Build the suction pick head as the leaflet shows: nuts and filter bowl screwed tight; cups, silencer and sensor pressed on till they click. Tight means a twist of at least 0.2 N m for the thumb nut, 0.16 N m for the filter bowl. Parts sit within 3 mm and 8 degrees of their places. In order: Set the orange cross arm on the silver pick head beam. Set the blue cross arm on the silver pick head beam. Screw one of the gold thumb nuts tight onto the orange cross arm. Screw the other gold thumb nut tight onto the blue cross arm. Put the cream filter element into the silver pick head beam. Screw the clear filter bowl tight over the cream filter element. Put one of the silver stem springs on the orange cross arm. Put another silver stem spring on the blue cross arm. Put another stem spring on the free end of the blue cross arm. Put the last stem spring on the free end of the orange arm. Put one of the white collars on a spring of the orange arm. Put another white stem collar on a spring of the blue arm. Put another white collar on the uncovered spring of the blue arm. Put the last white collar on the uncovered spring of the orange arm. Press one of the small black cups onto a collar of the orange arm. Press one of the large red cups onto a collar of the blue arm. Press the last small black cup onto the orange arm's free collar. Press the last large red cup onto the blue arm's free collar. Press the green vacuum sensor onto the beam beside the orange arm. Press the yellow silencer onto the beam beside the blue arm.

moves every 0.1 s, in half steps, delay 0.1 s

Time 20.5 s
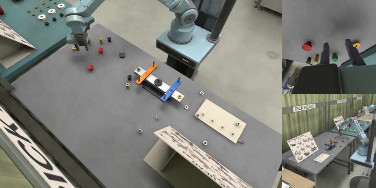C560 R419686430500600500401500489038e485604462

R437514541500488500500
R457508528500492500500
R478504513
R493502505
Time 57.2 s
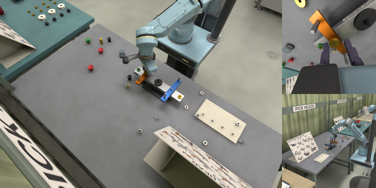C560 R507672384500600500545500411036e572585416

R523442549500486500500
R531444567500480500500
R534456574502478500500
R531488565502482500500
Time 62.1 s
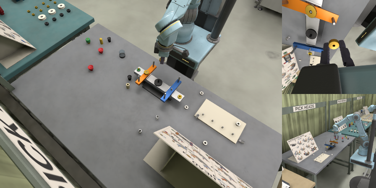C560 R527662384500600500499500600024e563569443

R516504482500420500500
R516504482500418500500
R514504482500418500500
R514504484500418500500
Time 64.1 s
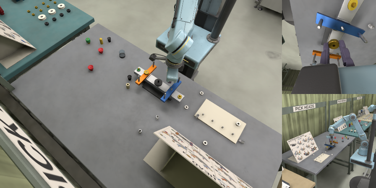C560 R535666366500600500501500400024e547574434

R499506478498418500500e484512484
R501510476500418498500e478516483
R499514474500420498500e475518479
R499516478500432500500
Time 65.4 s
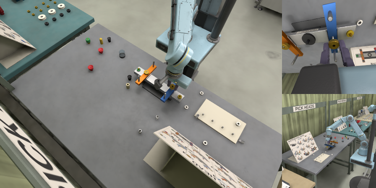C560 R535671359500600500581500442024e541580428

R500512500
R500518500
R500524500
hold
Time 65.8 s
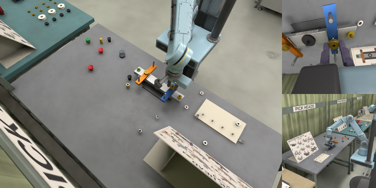C560 R535672359500600499581499442024e540580428

R500524500
hold
hold
R502492502
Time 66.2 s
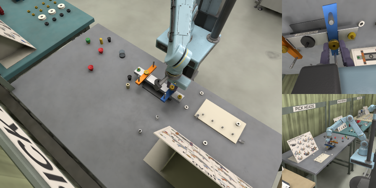C560 R535675359500600500581500441024e540581427

R502480502
R502474502
R500478500
R500488500
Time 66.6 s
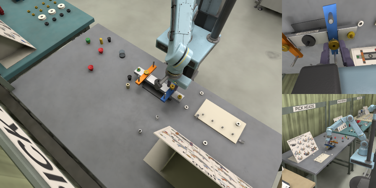C560 R536671359500600500581500442024e541579429

hold
R500500500
hold
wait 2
R500506498509500493500
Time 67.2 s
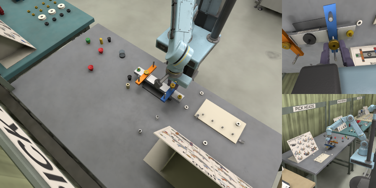C560 R535670359500600500581500442024e541579429

R497510496518500485500
R496514497515500488500e469528478
R500516500e477516491
R500518502e487508494
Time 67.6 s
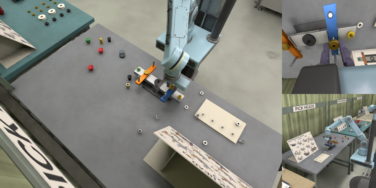C560 R535672358507599509581500442024e536584425

R500518500e493506493
R500510500
hold
hold
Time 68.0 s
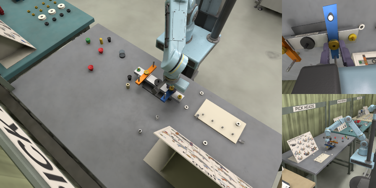C560 R535675359507599509581500442024e535584424

R500502498500500500511
hold
hold
hold
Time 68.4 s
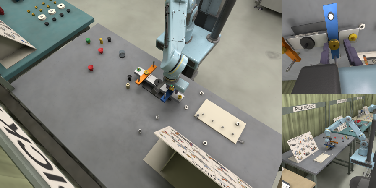C560 R535675358507599509581500442035e535585424

R500500502498500502500
R498500502495500505500
R497498504489500508500
R496498503487500508500
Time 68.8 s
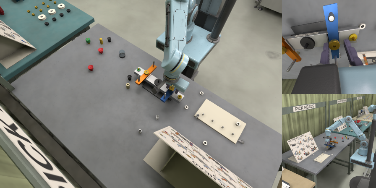C560 R535675359504600505581500442035e536583426

R498498502489500508500
hold
hold
hold
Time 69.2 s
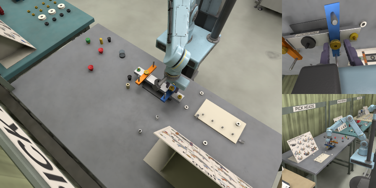C560 R534675359500600500581500442035e537581428

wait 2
R498500498500484500500
R496500497500472500465
R496500499500480500500
R498500500500492500500
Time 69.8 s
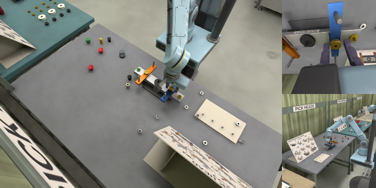C560 R534675359500600500588500452031e536582428

hold
hold
hold
R493500505500504502500
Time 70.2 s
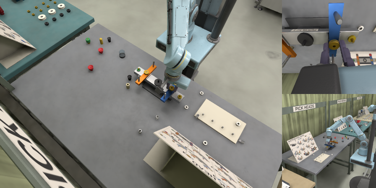C560 R535675358501600500589499454024e536582428

R493502507500520502500
R495502509502544502500
R500502512502570502500
R502502514502590502500
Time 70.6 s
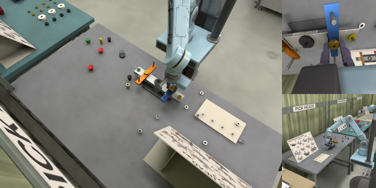C560 R535675359501600500576499435024e538581428

R506502513502600502500
R510502513502606502500
R511502511502610502500
R515502508502610502500
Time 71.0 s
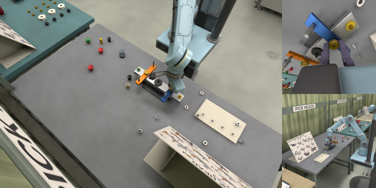C560 R537675360500600499511499401024e545579427

R515502504502610500500
R516502500502610500500
R516502496502608500500
R515502494502610500500
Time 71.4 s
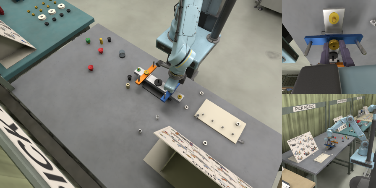C560 R540675359500600499436499423024e552579426

R513502490502610500500
R512502486502608500500
R508502485500610500500
R506502483500608500500
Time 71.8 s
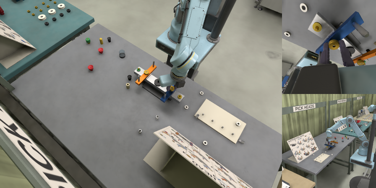C560 R541675357500600500400500495024e559580422

R502502482500608500500
R499502480498608500500
R495502480498610502500
R492502483498608502500
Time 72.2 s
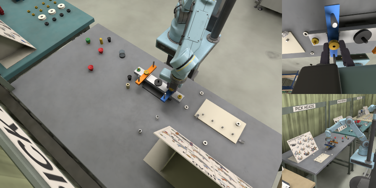C560 R540675355500600501428499569024e565583418

R490500483496606503500
R488500485496608503500e536518481
R484500488496610503500e536518481
R483500492496608503500e534518481
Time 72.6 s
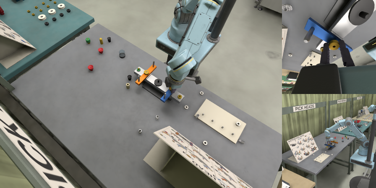C560 R538675354500600501500499600024e572586415

R483500494496608503500
R482500498498610502500
R482500500499608504500
R484500504499608504500
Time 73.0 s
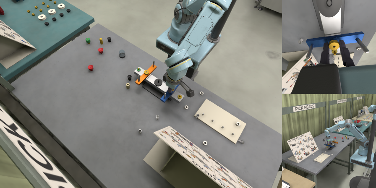C560 R536675355501600501573498568024e580589412

R485500508497610504500
R487500510497608504500
R489500511499610504500
R492500513499610504500
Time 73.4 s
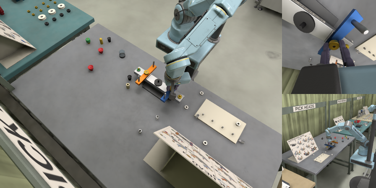C560 R535676357502600500600498494024e588594409

R496500515499610504500
R500498514501610504500
R502498514501606504500
R504498514501598504500e552556479
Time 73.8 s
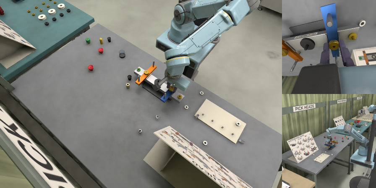C560 R536676359502600499565498424024e599602406

R504498512503578504500e549564475
R503498510503558504500e543566474
R501498510501532504500e526544484
R499498508502512502500
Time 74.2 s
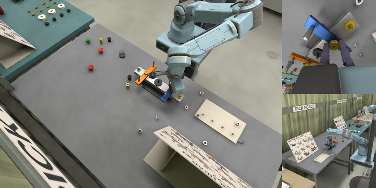C560 R537676360501600499519499402024e607614401

R497498508
hold
R497498508502502502511
hold
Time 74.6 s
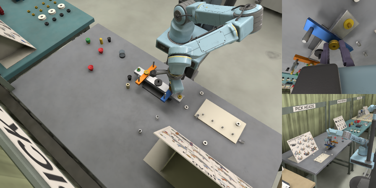C560 R537676360500600499517499401024e607615401

hold
hold
R500500500500496500500
R498500498500478500500e499506496
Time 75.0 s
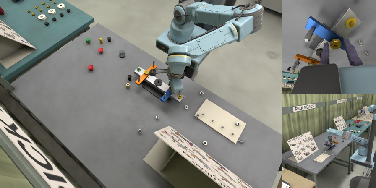C560 R537676361500600500516500401035e607615401

R494500499500456500500e494500497
R491500495502432500500
R489500493502412498500
R489500491502402498500
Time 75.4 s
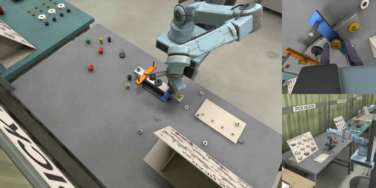C560 R535676360500600500554500416035e603610402

R491500489500398500500e452442520
R494500487500394500500
R496500484500392498500
R498500484502390498500
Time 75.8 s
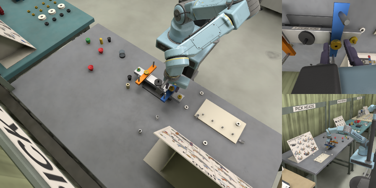C560 R534676358500600500598500479035e593599407

R500498484502390500500
R506498485500392500500
R508500487500390498500
R511500489502390498500
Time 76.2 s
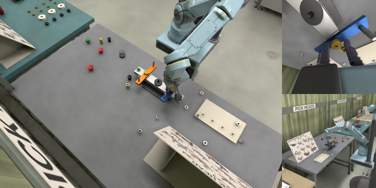C560 R534676354500600500581500558035e583591410

R513500490502392500500
R515500494500392500500e472482514
R514500498500392498500e474484516
R516502500502392500500e470484516
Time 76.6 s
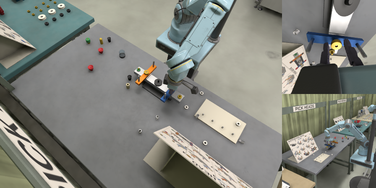C560 R537675353500600500511500599035e576587414

R515500504502392500500e468482518
R513500506502392498500e470482518
R513500508500390498500
R511500511500390500500
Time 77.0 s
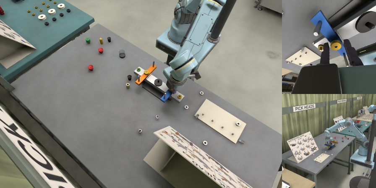C560 R540675354500600500434500575035e569583418

R508498515500392500500
R504500516500390500500
R500500516500392500500
R498500516502392500500
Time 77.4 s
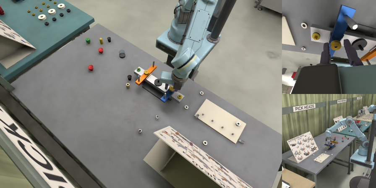C560 R542675357500600500400500502035e561580422

R496500515502392498500
R492500513500392498500e472494514
R489500511500392498500
R489500509500392500500
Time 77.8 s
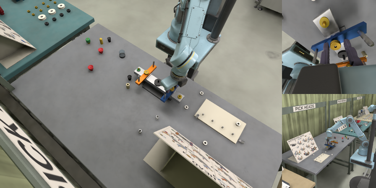C560 R540675360500600500431500428035e554579425

R485500506500392500500
R484500504500394498500
R486500500500402498500
R489500495500418500500
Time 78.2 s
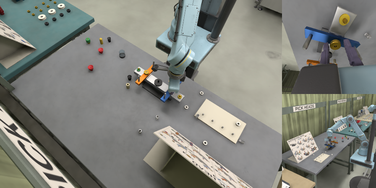C560 R537675361500600500504500400035e546579427

R495500491500444500465
R499502492500470498500
hold
R502500498500498500500
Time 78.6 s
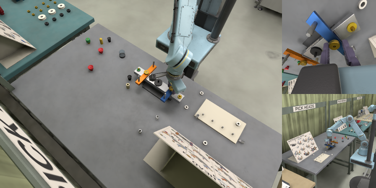C560 R536675360500600500540500408025e543580427

hold
hold
R502500498500504500500
R502500498500520500500
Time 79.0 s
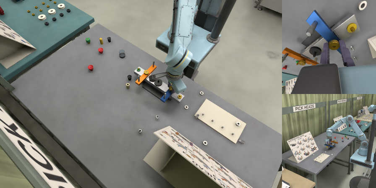C560 R536675360500600500540500408024e544580427

R504500499500542500500
R508500499500568502500
R510500497500588502500
R511500494500602502500e539498491
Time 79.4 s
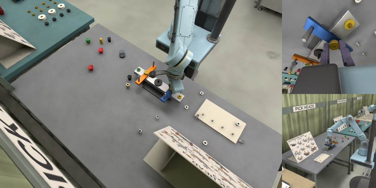C560 R537675360500600500504500400024e548579426

R511500492500610502500e543498488
R509500491500610502500e539502487
R507500489500610502500e537504487
R506500487498612502500
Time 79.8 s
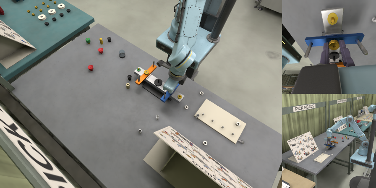C560 R540675359500600500431500428024e556579424

R502500486498612502500
R500500486500612502500
R498500484498612502500
R494500485498612502500
